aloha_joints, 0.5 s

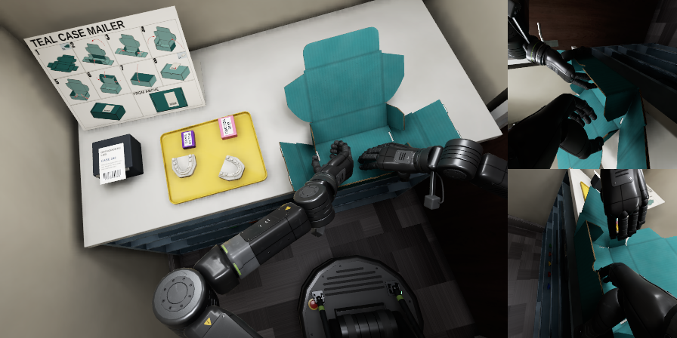R joints 43 27 -60 97 48 -62 -4, 456 -29 877, 6 -6 -100, 52 86 -2, 96, tips 15 -9 123, 21 104 125, 4 111 124, -13 107 122, -27 102 104. L joints 60 51 -85 113 24 -37 -19, 502 134 948, 78 15 -61, -9 99 14, 33, tips 15 -23 124, 21 -71 125, 4 -71 125, -12 -71 122, -28 -73 109. Torso joints 378. Base. Camera 235 285 1704, 33 5 -94, -13 -99 -10
[1.049, 0.886, -1.481, 1.980, 0.417, -0.643, -0.331, 0.34, 0.015, -0.023, 0.124, 0.021, -0.071, 0.125, 0.004, -0.071, 0.125, -0.012, -0.071, 0.122, -0.028, -0.073, 0.109, 0.751, 0.469, -1.042, 1.691, 0.830, -1.080, -0.077, 1.00, 0.015, -0.009, 0.123, 0.021, 0.104, 0.125, 0.004, 0.111, 0.124, -0.013, 0.107, 0.122, -0.027, 0.102, 0.104, 0.378, 0.000, 0.000, 0.000]

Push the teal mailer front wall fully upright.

[0.949, 0.841, -1.434, 1.829, 0.232, -0.516, -0.317, 0.24, 0.015, -0.029, 0.124, 0.021, -0.064, 0.125, 0.004, -0.066, 0.125, -0.012, -0.064, 0.122, -0.028, -0.066, 0.109, 0.759, 0.457, -1.055, 1.666, 0.834, -1.108, -0.078, 0.91, 0.015, -0.008, 0.123, 0.022, 0.107, 0.124, 0.004, 0.098, 0.127, -0.013, 0.107, 0.122, -0.028, 0.104, 0.102, 0.378, 0.000, 0.000, 0.000]
